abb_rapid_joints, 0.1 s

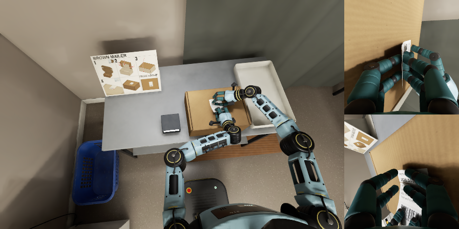R joints 80 20 -85 42 -59 58 -63, 674 -69 167, 22 66 -72, -22 -68 -70, 11, tips 18 -14 131, 19 13 131, -19 11 130, -19 -14 131. L joints 67 2 -83 81 12 -81 -99, 600 -74 177, 82 0 -57, 57 0 82, 0, tips 19 6 130, 19 -5 130, -19 -5 130, -19 7 130. Torso joints 721. Base. Camera 257 218 1060, 37 -1 -93, -10 -99 -3
T_ROB_R: MoveAbsJ [79.7,19.8,-85.1,42.0,-58.9,58.1,-63.1], vmax, fine, tool0;
T_ROB_R: g_MoveTo 11.1;
T_ROB_R: Set_thumb [18.4,-14.0,131.1];
T_ROB_R: Set_index [18.6,13.3,131.1];
T_ROB_R: Set_middle [-18.6,11.1,130.0];
T_ROB_R: Set_ring [-18.6,-13.7,131.1];
T_ROB_L: MoveAbsJ [67.1,2.1,-83.2,81.4,12.3,-80.8,-98.9], vmax, fine, tool0;
T_ROB_L: g_MoveTo 0.0;
T_ROB_L: Set_thumb [18.6,6.2,129.9];
T_ROB_L: Set_index [18.6,-5.3,129.7];
T_ROB_L: Set_middle [-18.6,-4.6,130.0];
T_ROB_L: Set_ring [-18.6,6.9,130.1];
Set_torso [721.0];
Set_base [0.0,0.0,0.0];

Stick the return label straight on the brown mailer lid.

T_ROB_R: MoveAbsJ [79.5,19.7,-85.1,41.9,-58.9,58.0,-63.3], vmax, fine, tool0;
T_ROB_R: g_MoveTo 13.1;
T_ROB_R: Set_thumb [18.4,-13.6,131.3];
T_ROB_R: Set_index [18.6,14.5,131.1];
T_ROB_R: Set_middle [-18.6,22.3,133.2];
T_ROB_R: Set_ring [-18.6,-14.0,131.2];
T_ROB_L: MoveAbsJ [67.1,2.2,-83.2,81.4,12.3,-80.7,-98.9], vmax, fine, tool0;
T_ROB_L: Set_thumb [18.6,-2.8,125.3];
T_ROB_L: Set_index [18.6,6.0,123.8];
T_ROB_L: Set_middle [-18.6,8.5,123.3];
T_ROB_L: Set_ring [-18.6,-7.9,122.2];
Set_base [0.2,-0.1,0.0];
